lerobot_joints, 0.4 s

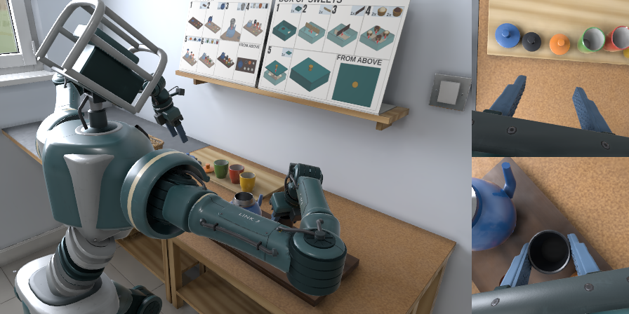R joints 66 86 -68 125 -82 61 -22, 390 -273 65, 26 43 -87, 85 -52 0, 49. L joints 128 61 -111 124 -85 76 52, 429 226 175, 37 -8 -93, -18 -98 1, 68. Torso joints 265. Base. Camera -341 -761 631, 67 62 -40, 68 -73 1
{"right_j1.pos": 65.6, "right_j2.pos": 85.5, "right_j3.pos": -67.6, "right_j4.pos": 125.4, "right_j5.pos": -81.8, "right_j6.pos": 61.5, "right_j7.pos": -21.9, "right_grip.pos": 45, "left_j1.pos": 128.1, "left_j2.pos": 61.1, "left_j3.pos": -111.3, "left_j4.pos": 124.2, "left_j5.pos": -85.2, "left_j6.pos": 76.1, "left_j7.pos": 51.6, "left_grip.pos": 62, "t1.pos": 265.1, "forward.pos": 0.0, "left.pos": 0.0, "turn_left.pos": 0.0}

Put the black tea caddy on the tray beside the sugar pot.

{"right_j1.pos": 65.7, "right_j2.pos": 85.4, "right_j3.pos": -67.5, "right_j4.pos": 125.7, "right_j5.pos": -82.6, "right_j6.pos": 61.8, "right_j7.pos": -21.4, "right_grip.pos": 54, "left_j1.pos": 128.1, "left_j2.pos": 61.1, "left_j3.pos": -111.3, "left_j4.pos": 124.1, "left_j5.pos": -85.1, "left_j6.pos": 76.1, "left_j7.pos": 51.6, "left_grip.pos": 62, "t1.pos": 265.2, "forward.pos": 0.0, "left.pos": 0.0, "turn_left.pos": 0.0}
